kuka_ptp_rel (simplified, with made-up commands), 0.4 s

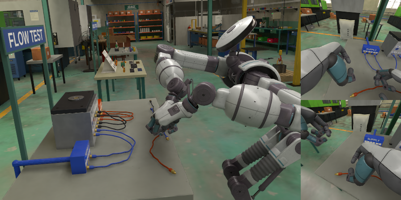R joints 140 -1 -102 107 -123 51 -60, 546 413 146, -19 49 -85, 95 31 -4, 9, tips 24 37 133, 26 80 136, 8 54 92. L joints 140 110 -91 123 -95 56 -121, 568 546 222, 29 -48 -83, -85 -53 1, 9, tips 24 -37 133, 26 -80 135, 8 -54 93. Torso joints 315. Base. Camera 516 1609 667, 8 -96 -28, -100 -6 -5

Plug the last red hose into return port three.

R: PTP_REL {A1 -12.14, A2 -1.84, A3 1.34, A4 -4.53, A5 -4.56, A6 -5.18, A7 -15.48}
R: GRIP(9.5)
L: PTP_REL {A1 1.18, A2 0.15, A3 -0.91, A4 0.10, A5 -0.18, A6 0.37, A7 -0.08}
L: GRIP(9.4)
SET_torso({t1 0.9})
